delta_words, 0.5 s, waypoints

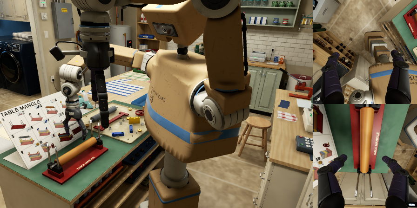R -371 565 953, -1 100 -1, 88 1 -47, 89, tips 0 -53 146, 0 53 147. L -121 204 469, 0 100 0, -36 0 93, 126, tips 0 75 146, 0 -74 147. Base. Camera 725, 2 38 93, 100 -4 0

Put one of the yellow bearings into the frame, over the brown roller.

R right 3 up 59 away 64 tipaway 1 ccw 5 open 1t500499500i500500500 L near 1 tipaway 0 B500500500
